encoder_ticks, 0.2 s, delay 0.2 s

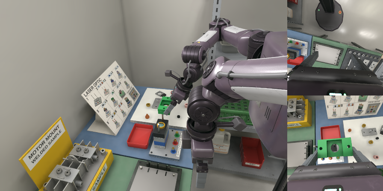R joints 84 75 -91 139 -78 -35 -19, 412 -268 208, 49 -9 -86, -18 -98 0, 104. L joints 151 34 -129 139 -54 32 -172, 323 131 303, 0 0 -100, 0 100 0, 110. Torso joints 828. Base. Camera 387 491 782, 15 -82 -56, -99 -12 -9
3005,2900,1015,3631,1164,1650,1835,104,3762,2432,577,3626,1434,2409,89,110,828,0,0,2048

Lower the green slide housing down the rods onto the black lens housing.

3064,2741,910,3648,1103,1607,2037,94,3753,2429,574,3629,1438,2397,93,110,833,0,0,2048
